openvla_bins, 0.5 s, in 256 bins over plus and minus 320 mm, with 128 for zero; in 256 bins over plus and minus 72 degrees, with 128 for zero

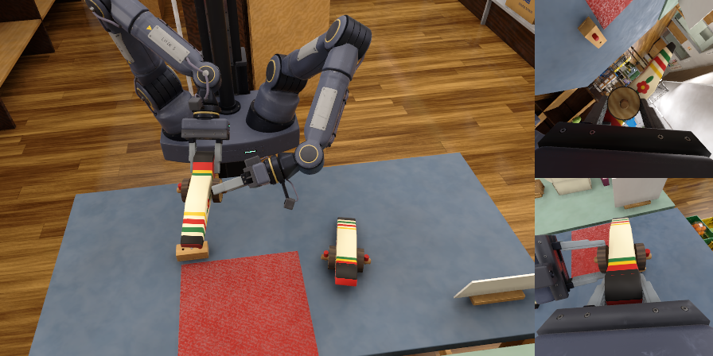R -153 -23 1073, -2 100 -2, -100 -2 7, 48. L -111 27 1038, -94 33 7, -8 -2 -100, 56. Base. Camera 1717, -5 -73 -69

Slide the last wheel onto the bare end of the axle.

128 128 128 128 128 128 88 126 128 128 128 128 128 163 128 128 128
